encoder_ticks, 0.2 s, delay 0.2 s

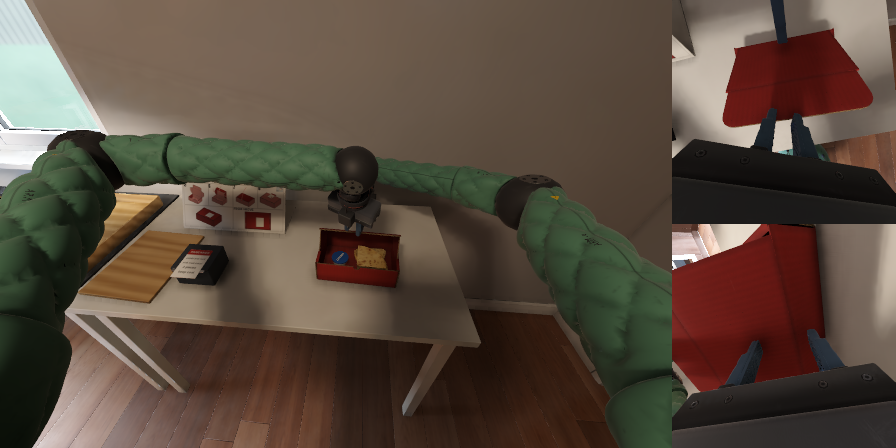R joints 84 15 -100 61 125 -108 -39, 826 -17 105, -72 4 -69, 69 -4 -72, 64. L joints 93 34 -91 126 72 -89 67, 644 7 242, 34 -2 -94, -41 -90 -13, 22. Torso joints 655. Base. Head 5 38. Camera 152 9 646, 78 7 -62, 9 -100 0
3008,2222,914,2739,3474,821,1605,64,3106,2430,1015,3478,2866,1037,2808,22,655,0,0,2048,2105,2479

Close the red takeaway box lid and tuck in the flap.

3016,2230,902,2763,3485,835,1613,64,3106,2430,1015,3478,2867,1037,2808,22,654,0,0,2048,2105,2479
